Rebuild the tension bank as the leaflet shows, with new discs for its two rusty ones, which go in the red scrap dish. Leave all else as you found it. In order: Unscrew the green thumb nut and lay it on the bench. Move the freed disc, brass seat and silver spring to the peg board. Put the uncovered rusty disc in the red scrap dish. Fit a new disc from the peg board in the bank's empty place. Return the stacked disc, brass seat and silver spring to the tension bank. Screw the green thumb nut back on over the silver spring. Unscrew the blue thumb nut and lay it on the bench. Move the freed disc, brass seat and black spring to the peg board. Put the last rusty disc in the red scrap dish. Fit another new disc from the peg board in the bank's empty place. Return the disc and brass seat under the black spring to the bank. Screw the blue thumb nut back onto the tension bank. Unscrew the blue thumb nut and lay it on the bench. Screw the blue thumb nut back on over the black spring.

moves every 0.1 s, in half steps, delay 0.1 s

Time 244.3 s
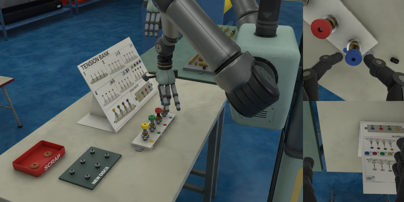C527 R504599623500600499469499405126t500425645i523574647m500574647r477574647e577527604 L512653546500600497493503600033t500526645i523398629m500475647r477398630e513538483

L502498496500612500500e503500503
L502498496500610500500e506496502
L503498499500612500500e500500500
L503500499500614500500e502498501
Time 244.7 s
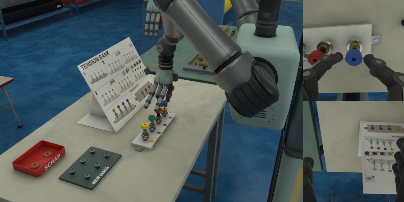C527 R504599623499600499469499405126t500425645i523574647m500574647r477574647e577527604 L512653546498600498570503571033t500526645i523398629m500475647r477399630e513537483

L502498496500614500500e499498497
L500498496500612500500t500498500m500503499e498498495
L502500496500612500500t500495500m500506499
L501498498500604500500m500506500
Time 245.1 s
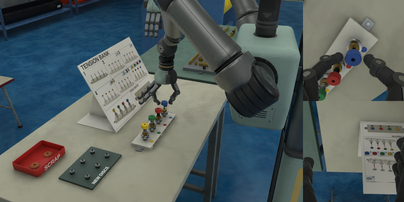C527 R504599623500600499469499405126t500425645i523574647m500574647r477574647e577527604 L512653546497600500600503493029t500524645i523398629m500477646r477399630e514535482

L503496499500566500500t500495500m500505500
L502498496t500495500m500505500
Lt500498500m500504499r500499499
Lt500497498i500503502m500508497r500502501
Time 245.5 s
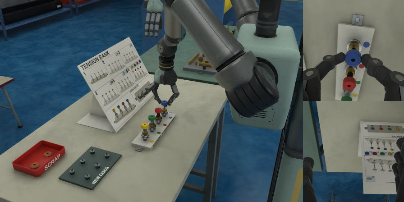C527 R504599623499600499469499405126t500425645i523574647m500574647r477574647e577527604 L512653546497600501593503464023t500521645i523398629m500480647r477399630e517534482

Li500505504m500507497r500504503
Lt500494498i500506505m500508497r500504503
L502498496500474500500i500506505r500502502
L503498497500426500500i500506505m500507498
